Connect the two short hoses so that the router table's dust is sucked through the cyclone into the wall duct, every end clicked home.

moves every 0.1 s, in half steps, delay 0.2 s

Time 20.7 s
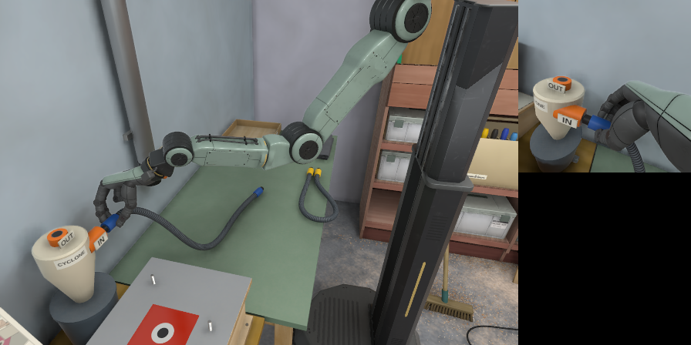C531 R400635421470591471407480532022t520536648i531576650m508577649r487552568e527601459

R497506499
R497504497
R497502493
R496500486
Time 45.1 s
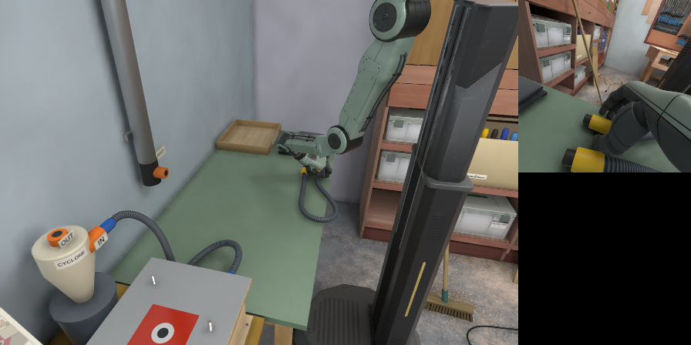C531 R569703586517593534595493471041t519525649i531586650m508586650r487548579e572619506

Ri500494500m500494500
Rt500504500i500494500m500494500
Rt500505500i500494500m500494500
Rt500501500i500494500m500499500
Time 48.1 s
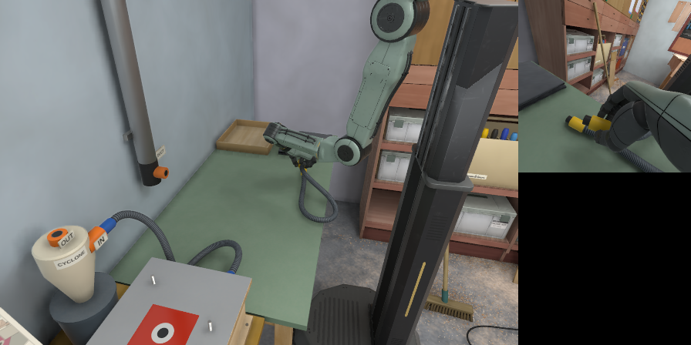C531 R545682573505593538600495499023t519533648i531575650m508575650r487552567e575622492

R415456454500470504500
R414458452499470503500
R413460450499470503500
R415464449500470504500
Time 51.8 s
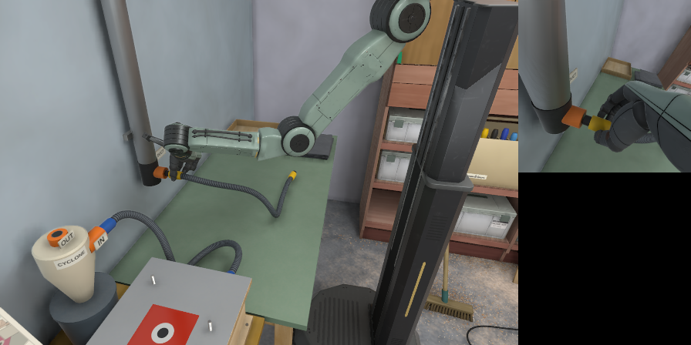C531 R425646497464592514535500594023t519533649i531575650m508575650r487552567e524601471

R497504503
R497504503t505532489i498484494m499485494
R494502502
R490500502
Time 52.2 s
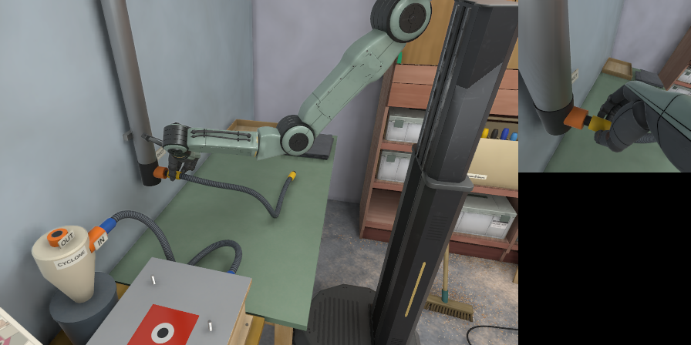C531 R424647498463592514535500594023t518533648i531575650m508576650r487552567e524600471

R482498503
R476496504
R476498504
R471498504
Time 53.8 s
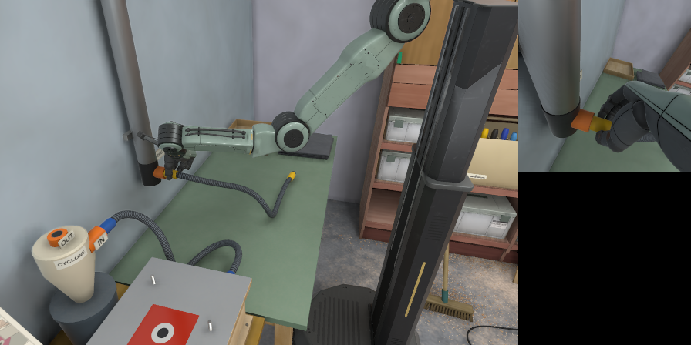C531 R421647499463592514535500594022t516534648i530575650m508576650r487552567e520598471

R497500499t503524493i499488496m499488495
R494500501t501508498i500496499m500496498
R494500501t500499500i500501500m500501500
R494500501
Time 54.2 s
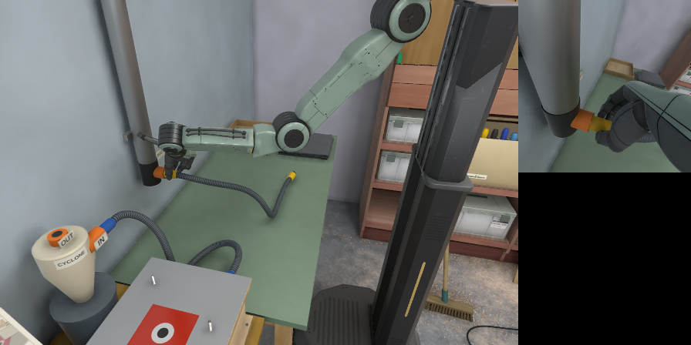C531 R421647499463592514535500594023t517534648i530575650m508576650r487552567e520597471

Rt501499500i499501500
Rm500500499
Rt501497500i500502500m500502500
Rt501494500i500507500m500508500r500498503
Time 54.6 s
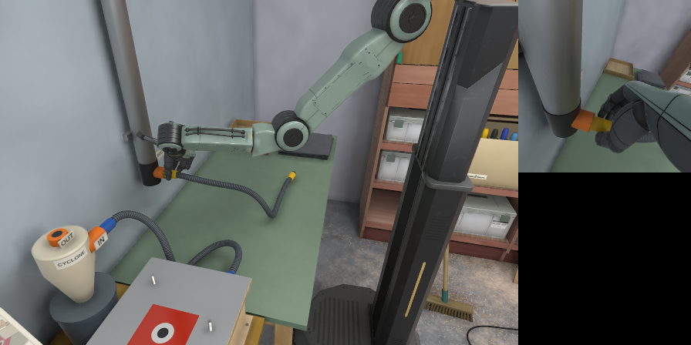C531 R420646499463592514535500594027t516532648i530577650m508578651r487552567e520597471

Rt502491500i500512499m500512499r500497507
Rt502494500i500510500m500509499r500497508
Ri501505500m500503499r500498508
Rr500499506
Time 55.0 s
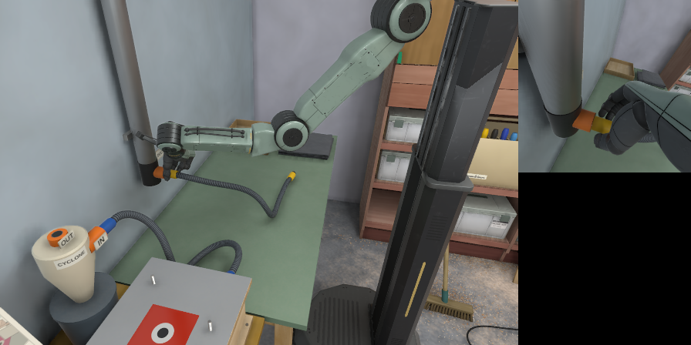C531 R420646499463592513535500594039t517526648i530584650m508586650r487550570e519596471

R502496499m500499500
R502490499
R506478499
R513468501500502500500
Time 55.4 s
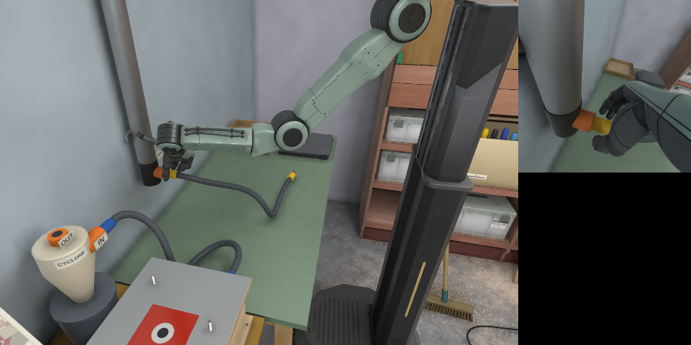C531 R420646499463592513535500594047t519523648i531589650m508589649r487548579e520597471

R527464506500506500500
R538464517501510502500
R550474531501514502500
R561486541501520502500
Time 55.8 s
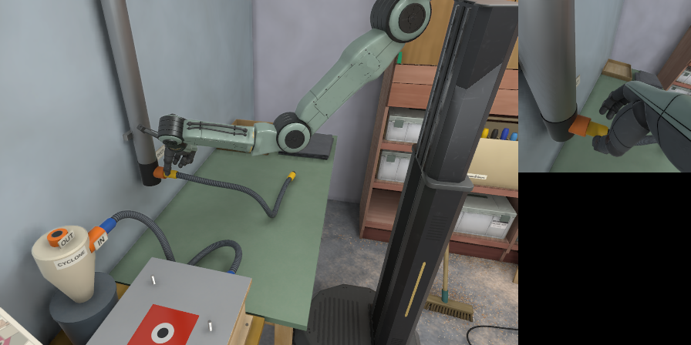C531 R423640499463592514537500593047t519523648i531589650m508589649r487548579e522598472

R568502551501526502500
R572518561501528502500
R573530562501530502500
R573536562500530504500
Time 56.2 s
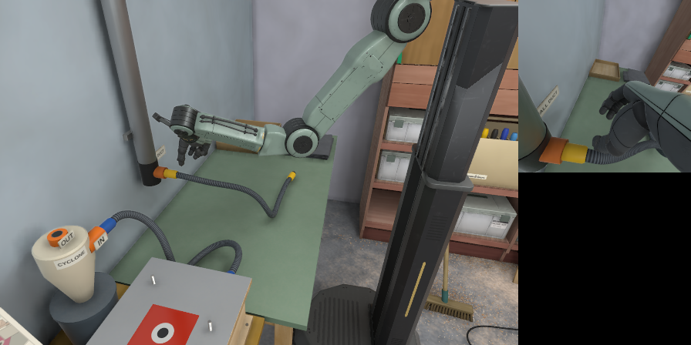C531 R436636508464591520550501587047t519523648i531589650m508589649r487548579e529604475

R571542559499530503500
R570548557500530500500
R568552556500532500500
R567556554500532500500
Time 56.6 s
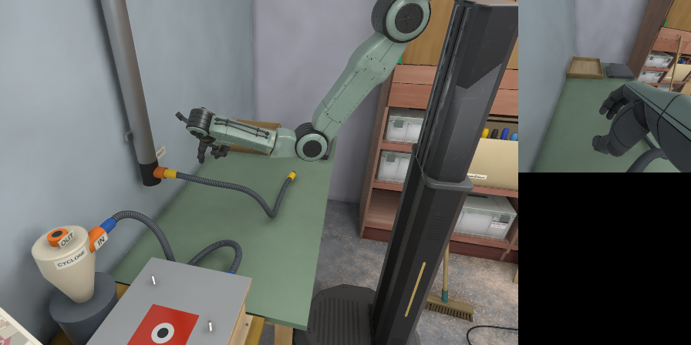C531 R453644522466590527568503573047t519523648i531589650m508589649r487548579e538611481

R566558552500530500500
R567558550500530500500
R567556550498530501500
R569556549497532499500
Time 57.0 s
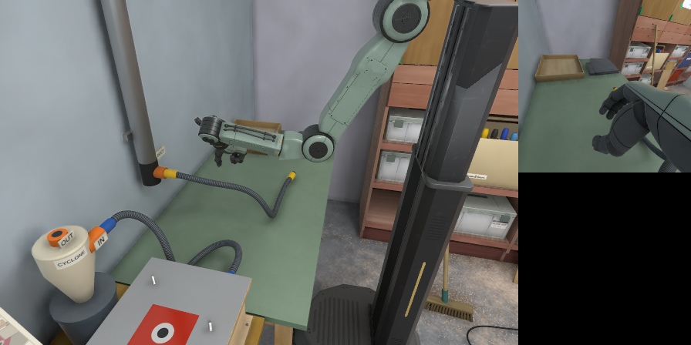C531 R468657535473590534583504555047t519523648i531589650m508589649r487548579e545614485

R571552548499534498500
R574548546499534498500
R576546546497534497500
R579542547497534497500
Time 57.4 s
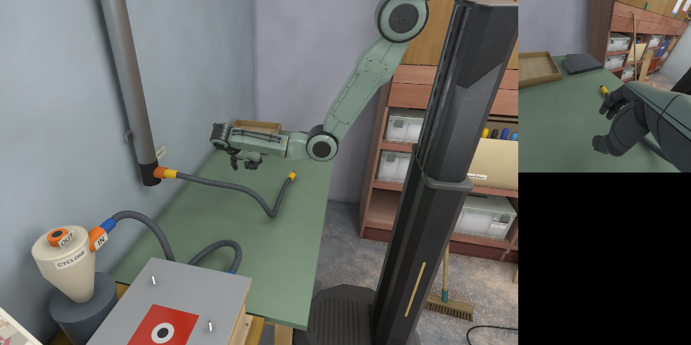C531 R484669546482591538594505533047t519523648i531589650m508589649r487548579e549616490

R579536547497536499500
R578534545497536499500
R579532542498536496500
R579530542498536496500
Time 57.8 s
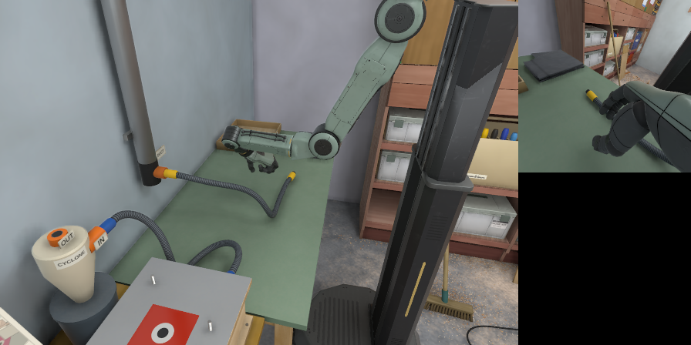C531 R502679557494592540600504506047t519523648i531589650m508589649r487548579e553617495

R576530541497534497500
R571528539497532497500
R560522533498526496500
R545516524498522496500
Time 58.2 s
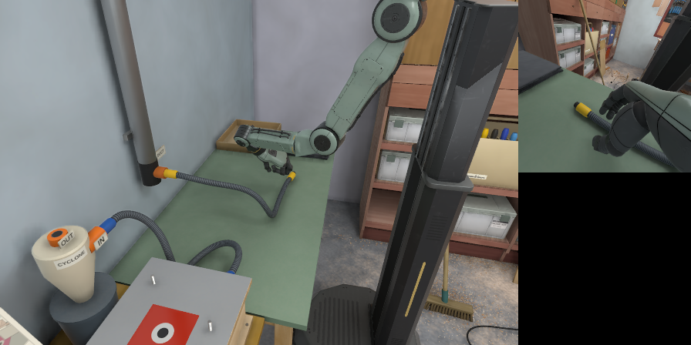C531 R520686566506592538598502479047t519523648i531589650m508589649r487548579e556616501

R530512515499516498500
R519506509500508500500
R511502504
hold
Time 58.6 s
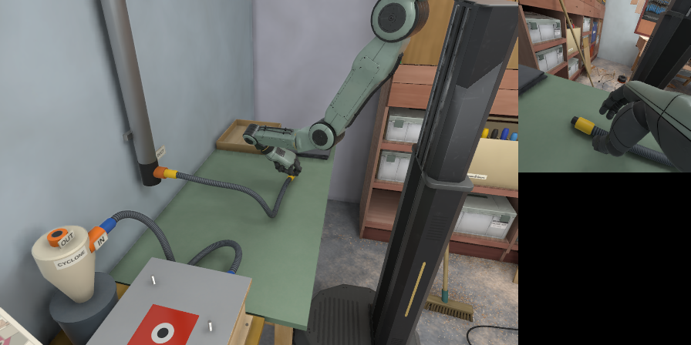C531 R531690572514593534593500462047t519523648i531589650m508589649r487548579e556615507

hold
hold
R502508510
R508518523
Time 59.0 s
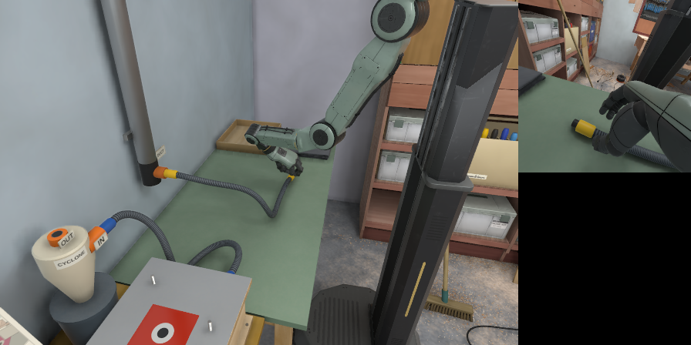C531 R532690572514593534592500461047t519523648i531589650m508589649r487548579e557615507

R513528529
R515536530500498500500
R509538522
R504536509t501501500i500498500m500499500
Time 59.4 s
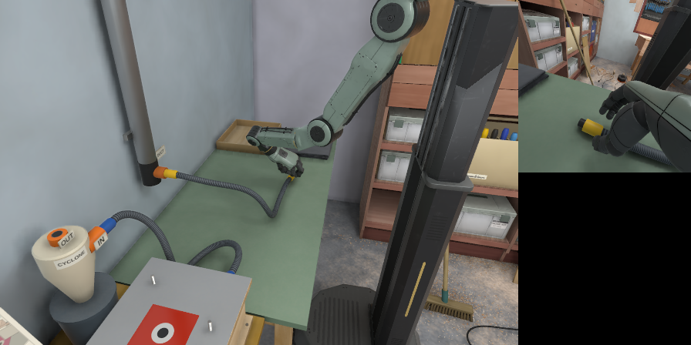C531 R534695578514593534592500462047t519523648i531589650m508589649r487548579e555613511

R501526502t501505500i500495500m500496500
R501516497
R499508498i500495500m500496500
Rt500503500i500495500m500496500
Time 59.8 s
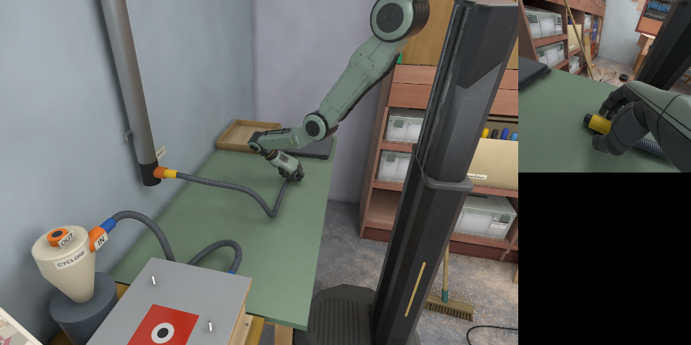C531 R535702580514593535593500462041t519525648i531586650m508586649r487548579e552610515

Rt500503500i500495500
Rt500503500i500495500m500496500
Rt500503500i500495500m500496500
Rt500503500i500495500m500496500
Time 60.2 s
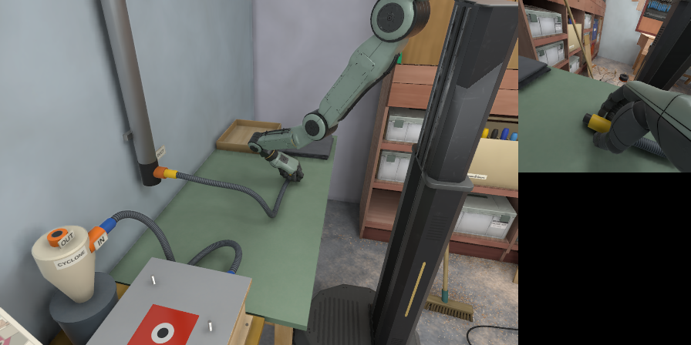C531 R535703579514593535593500462033t520529648i531580650m508583649r487548579e551610516

Rt500504500i500495500m500496500
Rt500499500i499500500m500496501
Rm500496501
Rm500496500
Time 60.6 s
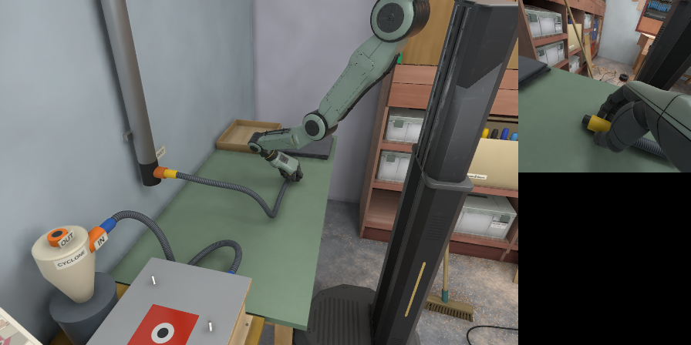C531 R535703579514593535593500462027t520531649i532576651m509578649r487548579e551610516

Rm499495500
R499502503m499498500
R498496501t501513497i500494498m499495498r500500499
R497490499500498500500t502525494i499488497m499490496r500500497
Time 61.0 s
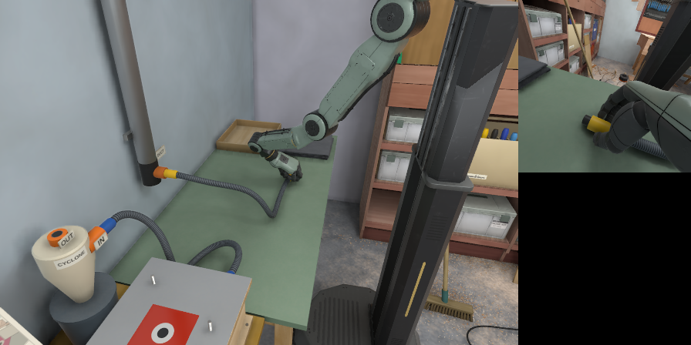C531 R535703579514593534593500462028t520529649i530577650m508575650r487548579e551610516

R492478491499492498500t502528492i498487496m500488495r500500496
R484468478501486497500t501521495i498489497m500490496
R476460465501476497500t501522494i498488496m500489495r500500497
R464452452498468496500t502525492i498487495m499488494r500500497
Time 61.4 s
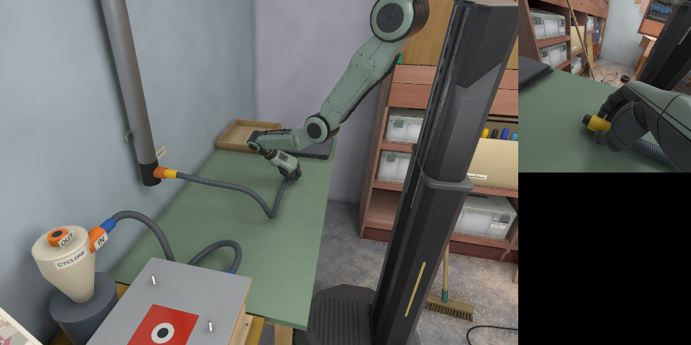C531 R534699578513593535594499466023t520533648i530575650m508575650r487548576e553612513

R454448439499460494500t502528491i498485495m499486494r500500497
R447448433501454493500t502529490i498485495m499486493r500501497
R443450429501450493500r500501497
R442450427501448493500r500501497
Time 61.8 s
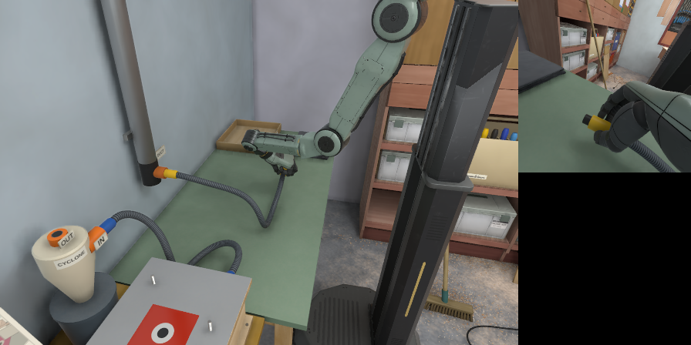C531 R525688567507593537600496492023t520533648i530575650m508574650r487548572e559618500

R442452425503448492500
R442452425503448492500r500501498
R442452427505450491500
R442452427508450492500
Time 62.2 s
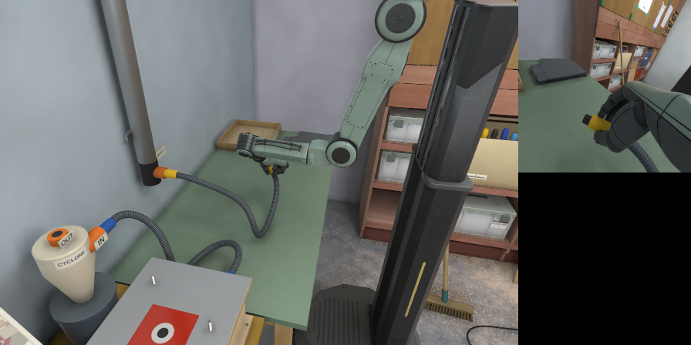C531 R512677551497592540595490531023t520533648i530575650m508574650r487549569e566621488

R440452426508448492500r500502499
R442452425508448492500
R442452425509448492500
R440454426511450491500
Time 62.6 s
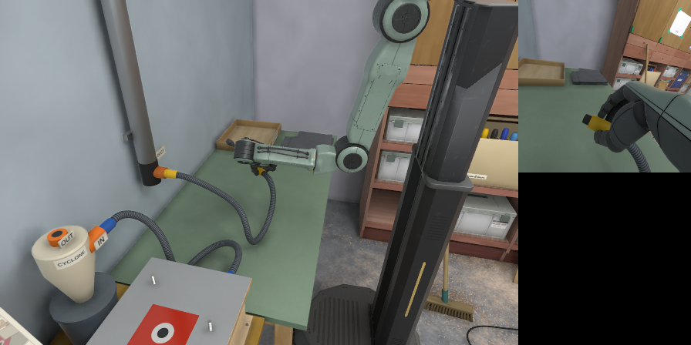C531 R498666534487590541575482563023t520533648i530575650m508574650r487551568e571622482

R440456426513450490500
R440456426513450490500
R442456425514450492500
R442456425516450491500
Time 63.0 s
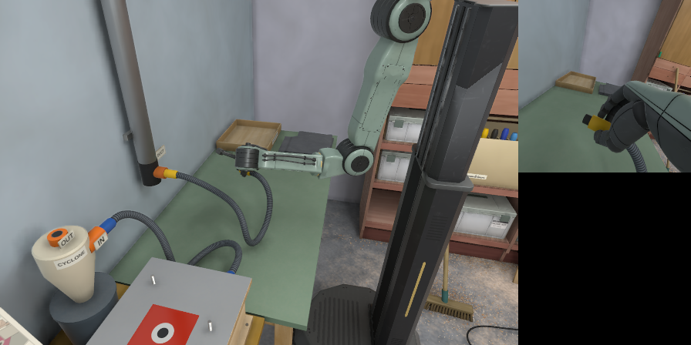C531 R485656518477587543544470584023t520533648i530575650m508574650r487552567e573623478

R439456424518450490500
R439458424518450492500
R439458424520450491500
R439458424522452491500
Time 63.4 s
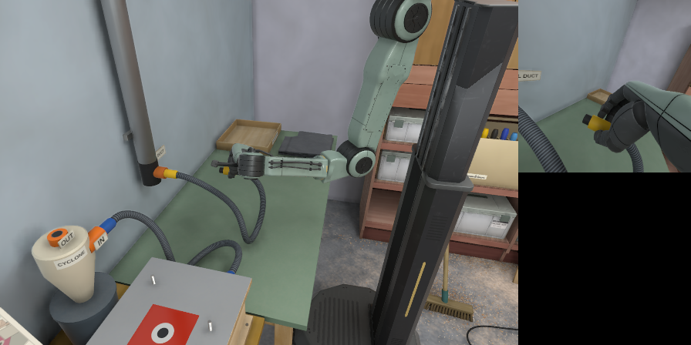C531 R471646501468584544508456590023t520533648i530575650m508574650r487552567e573623475

R439460424522452491500
R439460424524452490500
R437460425527452491500
R436462423527452491500
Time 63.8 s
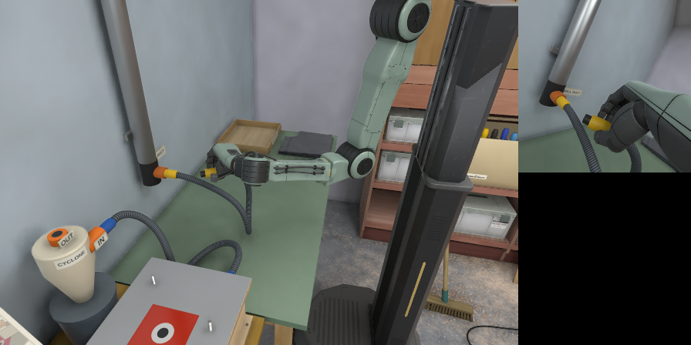C531 R458637484458579544473443577023t520533648i530575650m509574650r487552567e571622472

R438464422528454490500
R438464422528454490500
R436464423530454489500
R436464421531456491500
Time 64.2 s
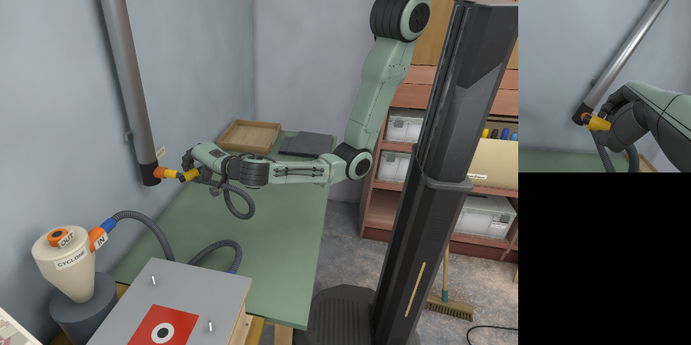C531 R444628467449573545445432549023t520533648i530575650m509574650r487552567e568621469

R436466421533456490500
R436466421535456489500
R436466423535458489500
R436468423535458489500
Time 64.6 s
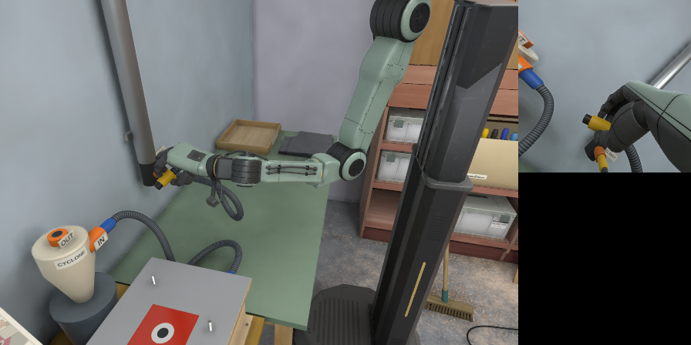C531 R430620449440567544429430510023t520533648i530575650m508574650r487552567e562619466

R436468421537458491500
R436468421537460491500
R436470423537462491500
R437470425539464490500
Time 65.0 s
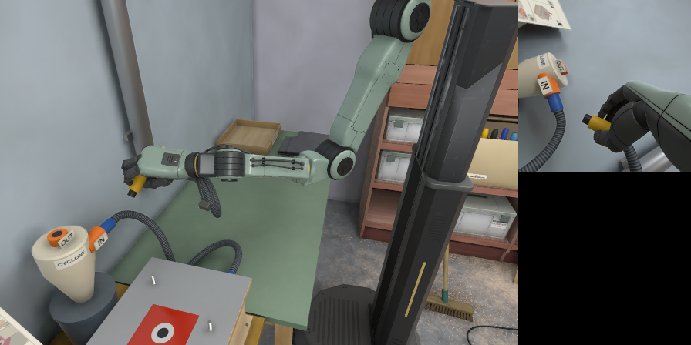C531 R415613431432559543427439469023t520533648i530575650m508574649r487552567e552615460

R437470425540464492500
R437472425540464492500
R437474425541466489500
R435472424544468490500
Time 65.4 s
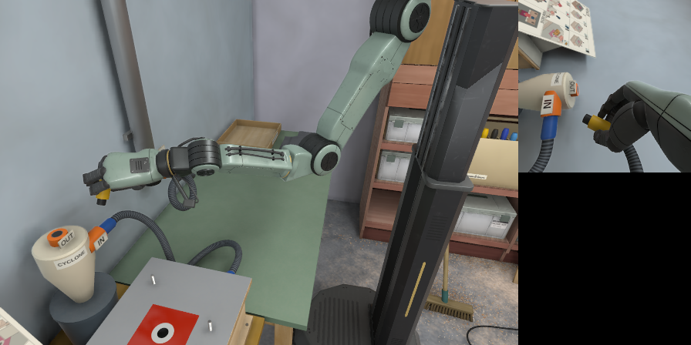C531 R402606414425551542436459435023t521533648i530575650m508574649r487552567e539607454

R441478429540470492500t500529490m499487495
R450486439534474492500
R461494454527480493500
R471500467519486494500
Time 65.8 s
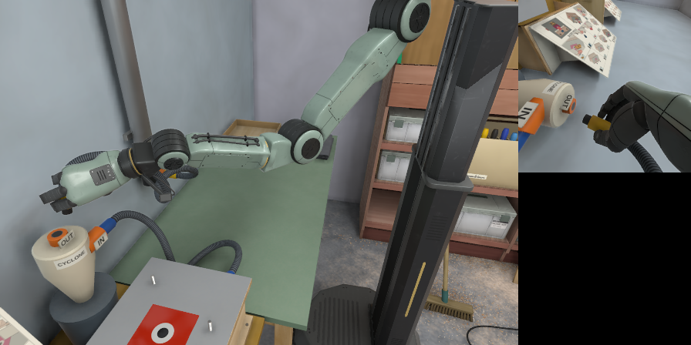C531 R388601398419543540451488414023t521533648i530575650m508574649r487552567e524593445

R482506484512490497500
R493508494
R497508499t500527491m499487494
hold
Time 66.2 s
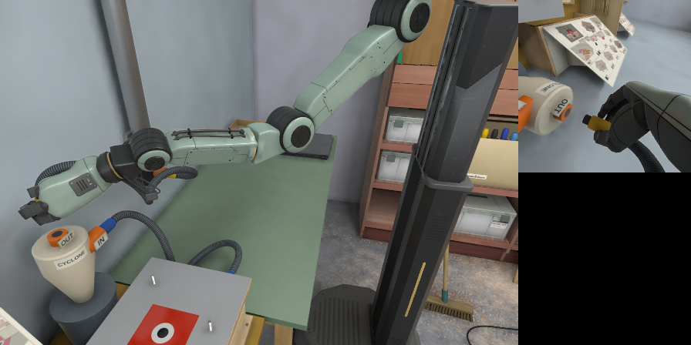C531 R383601392416540538459501409023t520533648i530575650m508574650r487552567e516582440

R498498501499500498500t500529490
hold
hold
hold
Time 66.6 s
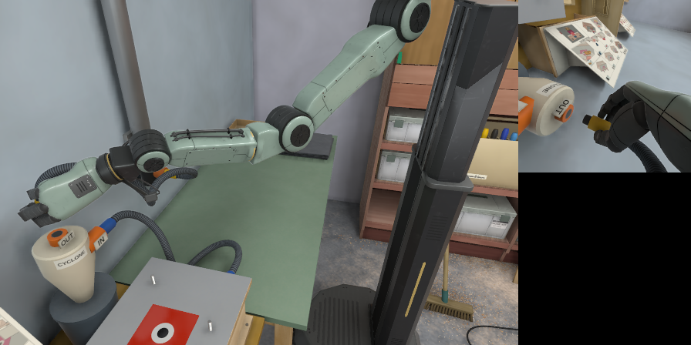C531 R383602391416540537459501409023t520533648i530575650m508574649r487552567e516581440

hold
hold
hold
hold
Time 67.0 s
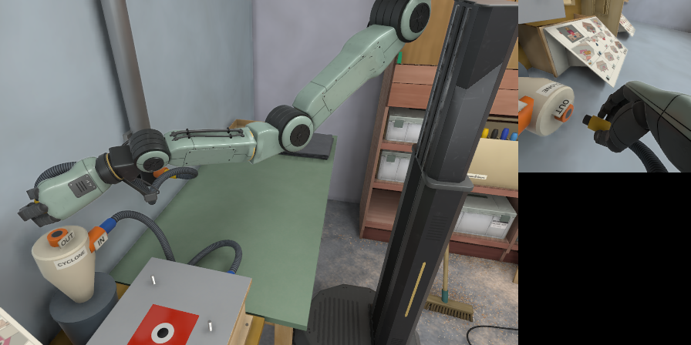C531 R383602391417540537459501409023t520533648i530575650m508574649r487552567e516581440

hold
hold
R501512502501500497500
R502524504500500496500
R502532504500500496500
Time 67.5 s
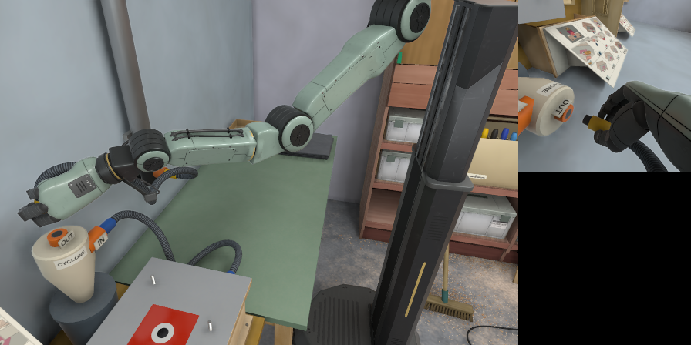C531 R382602391417541537459501409023t520533648i530575650m508574649r487552567e516581440

R499532503500500496500
R501526502
R501518502
R502514499
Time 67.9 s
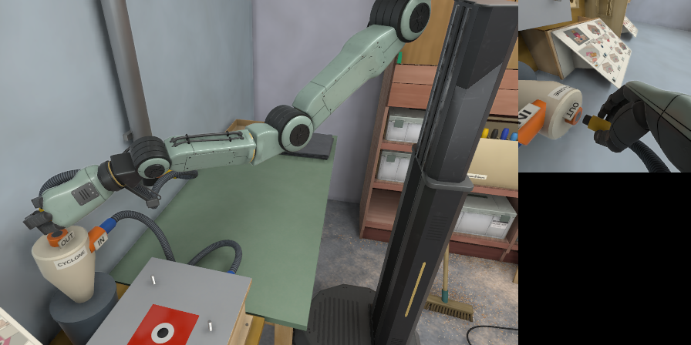C531 R383609392418543537459502409023t520533648i530575650m508574649r487552567e515581440

R500508500
R497504499
R496502500t499529490i498484494
R494502501
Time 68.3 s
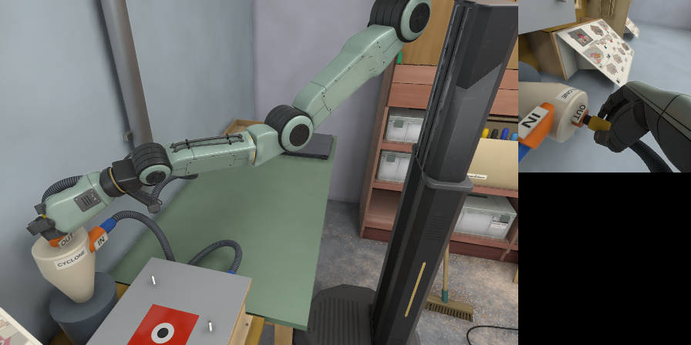C531 R383612392418543537459502409023t520533648i530575650m508574649r487552567e516581440

R496502500499500498500
R498506501
R501514502
R503524503
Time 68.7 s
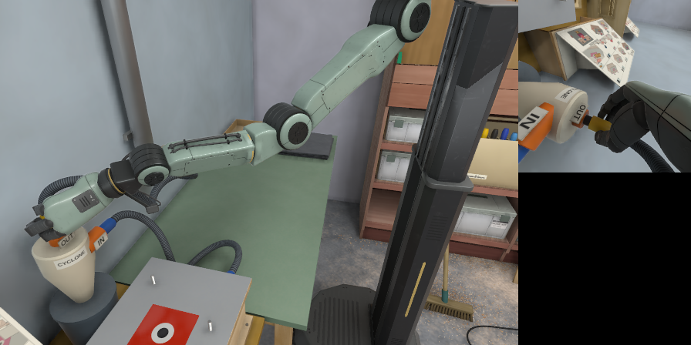C531 R382612392418543537460502409022t518533648i530575649m508575649r487552567e514580440

R504532505
R502538506
R501542508t504528490i498485495m500485494
R501544508
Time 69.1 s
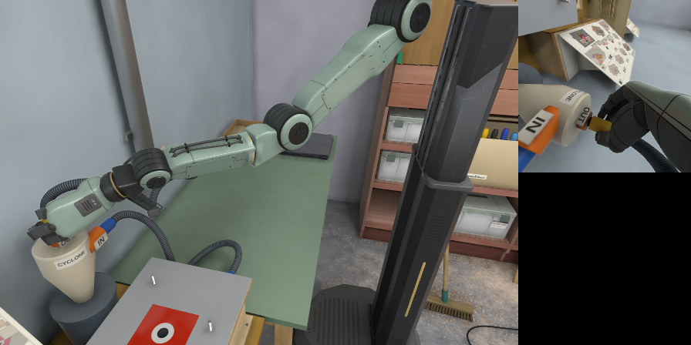C531 R382615392418543537460501408022t517533648i530575649m508575649r487552567e515580440

R499540507t507529491m499485494
R497538508
R497538508
hold
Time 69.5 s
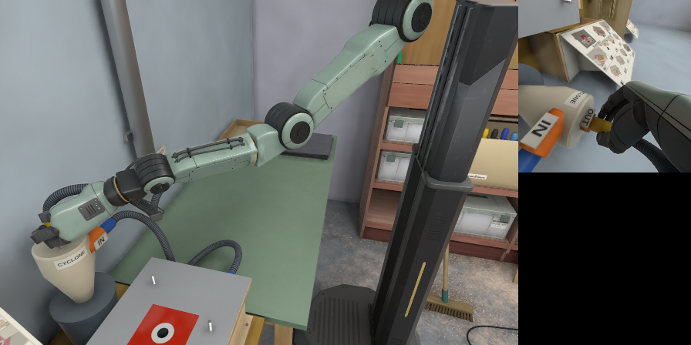C531 R383617392417542536460500408022t514533648i530574649m508575649r487552567e515580440

hold
hold
hold
hold
